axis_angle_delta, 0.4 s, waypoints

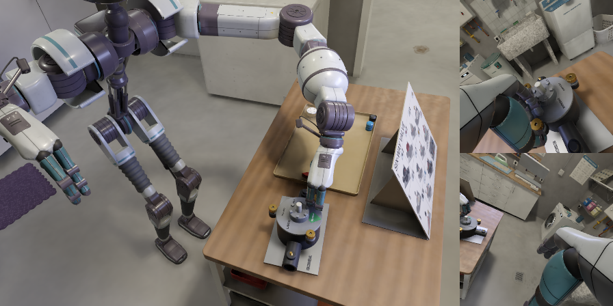R 495 -455 1293, 0 0 -100, 100 0 0, 119, tips 21 -14 152, 30 130 154, 6 130 155. L 811 55 922, -1 1 -100, -38 92 1, 29, tips 22 -32 154, 34 -82 155, 9 -81 154. Base. Camera 1124 -569 1795, -52 49 -69, 76 64 -12

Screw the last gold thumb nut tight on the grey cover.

right position: 0.1 0.0 0.0
left position: 0.0 0.0 -0.1; rotation: 0.00 0.00 1.00 27.5; gripper: 3.0; thumb: -0.1 -0.1 0.0; index: -0.1 -0.1 0.0; middle: 0.0 -0.1 0.0
base: 0.0 0.0 0.0
